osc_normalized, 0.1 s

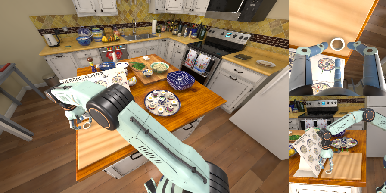R 522 365 66, 0 -1 -100, 28 96 -1, 58, tips 0 -37 147, 32 19 147, -32 18 147. Base. Camera 45 172 616, 64 -33 -70, -47 -89 0

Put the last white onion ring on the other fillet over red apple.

[-0.002, -0.002, -0.053, 0.000, 0.000, 0.000, 0.19, 0.000, 0.000, 0.000, 0.000, 0.000, 0.000, 0.000, 0.000, 0.000, 0.000, 0.000, 0.000]
